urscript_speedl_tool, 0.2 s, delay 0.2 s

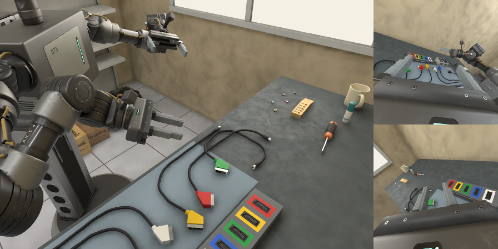R -37 397 491, 94 34 2, -3 14 -99, 34. L -74 338 867, 30 7 -95, -90 -30 -31, 110. Camera 690, -2 61 79, 100 4 0

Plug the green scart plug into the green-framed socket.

speedl(in_tool([-0.026, -0.083, 0.084, -0.23, -0.12, 0.13]), a=5) # right
rq_move(176) # right
speedl(in_tool([0.000, 0.000, 0.000, 0.00, 0.00, 0.00]), a=5) # left
rq_move(0) # left
